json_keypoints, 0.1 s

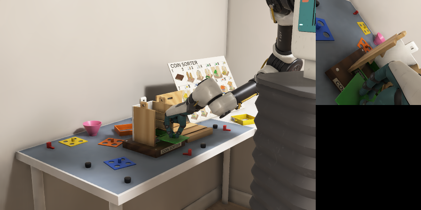R 245 -463 72, -3 -25 -97, 71 -69 16, 4, tips 14 36 124, 24 55 125, 6 57 126, -10 41 60, -21 40 54. Base. Camera 715 791 516, -30 -92 -24, -95 31 -1
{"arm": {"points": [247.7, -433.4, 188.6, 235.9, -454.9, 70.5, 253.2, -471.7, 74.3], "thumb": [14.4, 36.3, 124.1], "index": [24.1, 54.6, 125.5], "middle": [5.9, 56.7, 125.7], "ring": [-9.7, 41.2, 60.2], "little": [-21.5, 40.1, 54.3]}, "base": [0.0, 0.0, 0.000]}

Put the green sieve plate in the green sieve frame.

{"arm": {"points": [250.4, -439.7, 188.5, 240.1, -462.7, 70.8, 254.3, -476.5, 73.9], "thumb": [14.7, 41.3, 123.2], "index": [23.4, 52.3, 124.8], "middle": [5.8, 54.9, 125.1], "ring": [-9.8, 41.4, 60.1], "little": [-20.7, 40.4, 54.9]}, "base": [0.1, 0.1, 0.000]}
